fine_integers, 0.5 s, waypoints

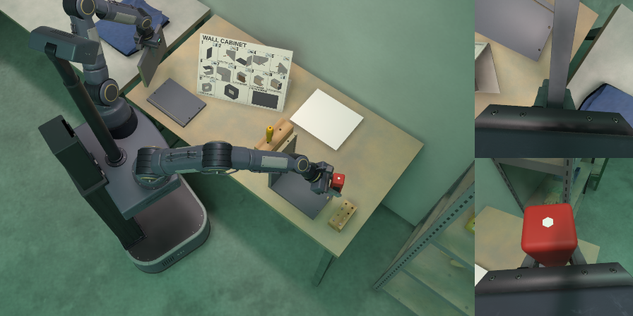R 588 -651 239, 51 -55 -66, -74 -68 0, 42. L 362 372 180, -1 0 -100, -61 80 0, 16. Base. Camera -75 -1059 1924, 23 39 -89, 82 -57 -4
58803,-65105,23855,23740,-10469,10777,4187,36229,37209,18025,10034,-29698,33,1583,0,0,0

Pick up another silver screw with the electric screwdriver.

56628,-70795,19883,24078,-10072,10860,3189,36214,37147,18176,10035,-29698,37,0,-18,-4,1
